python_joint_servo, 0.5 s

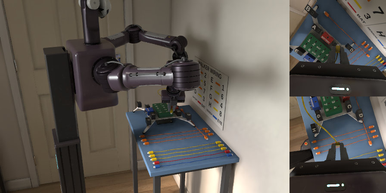R joints 107 53 -111 128 -51 1 95, 414 -73 186, 16 42 -89, 94 -35 0, 12. L joints 103 20 -104 79 -83 6 -1, 566 101 196, 11 6 -99, 50 -87 0, 12. Torso joints 749. Base. Camera -182 -1215 789, 34 86 -38, 93 -37 -2
right.servo_j([1.868, 0.918, -1.943, 2.228, -0.886, 0.017, 1.656])
right.gripper.move(0.012)
left.servo_j([1.792, 0.345, -1.812, 1.387, -1.441, 0.100, -0.018])
left.gripper.move(0.012)
torso.move(0.749)
base.move(0.000, 0.000, 0.000)

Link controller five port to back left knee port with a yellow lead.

right.servo_j([1.836, 0.521, -1.841, 1.996, -0.857, 0.042, 1.800])
right.gripper.move(0.000)
left.servo_j([1.953, 0.399, -2.124, 1.187, -1.332, 0.518, 0.021])
left.gripper.move(0.000)
